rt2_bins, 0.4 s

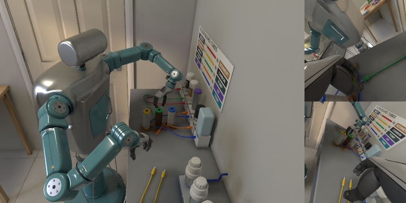R 421 -192 185, 0 -1 -100, 42 91 -1, 58, tips 15 10 124, 21 83 125, 4 83 125. L 399 296 94, 4 -3 -100, 65 76 0, 27, tips 15 -26 124, 21 -68 125, 4 -68 125. Base. Camera 625 -810 928, -20 79 -58, 96 27 3

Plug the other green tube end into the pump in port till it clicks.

0 128 128 128 128 128 128 100 128 128 128 128 128 128 128 128 128 123 102 119 130 131 88 181 128 128 128 128 128 128 128 128 128 128 128 128
